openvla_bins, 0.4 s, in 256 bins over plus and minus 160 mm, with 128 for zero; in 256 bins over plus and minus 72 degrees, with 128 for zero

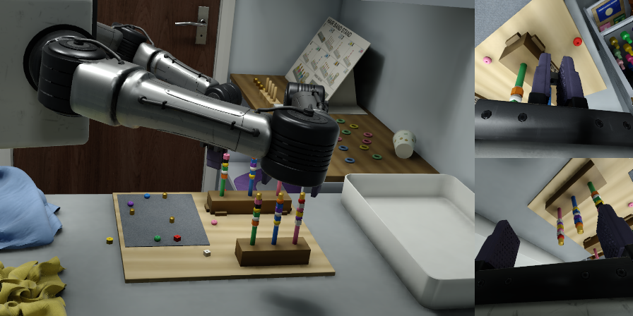R 110 49 1406, -11 91 39, -92 -24 30, 94. L -54 11 1783, -11 91 40, 50 -29 81, 12. Base. Camera 831, 11 -91 -39

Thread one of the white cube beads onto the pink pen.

128 128 128 128 128 128 255 155 82 104 131 102 117 21 128 128 128
